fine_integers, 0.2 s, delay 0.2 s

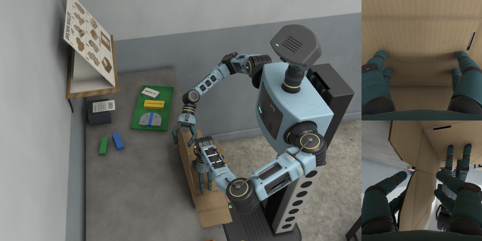R 431 -128 104, 35 82 -45, -93 34 -10, 47, tips 19 -32 131, 19 32 131, -19 31 131, -19 -27 131. L 372 15 15, 0 0 -100, -1 100 0, 112, tips 18 66 131, 19 -66 131, -19 -66 131, -19 66 131. Base. Camera 624 830 1249, -13 -69 -72, -98 20 -1
43077,-12800,10359,-12544,16850,6566,4747,1857,-3188,13111,1857,3179,13079,-1857,3134,13082,-1857,-2685,13075,37199,1546,1470,-147,31396,23,11170,1810,6577,13093,1857,-6632,13058,-1857,-6587,13114,-1857,6561,13140,0,0,0

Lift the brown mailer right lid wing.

47616,-12300,10389,-9172,19623,8884,4756,1857,-3176,13058,1857,3165,13087,-1857,3167,13086,-1857,-2992,13075,37400,1637,942,-148,31402,52,11118,1760,6630,13074,1857,-6838,12972,-1857,-6191,13271,-1857,6065,13280,1,2,-1
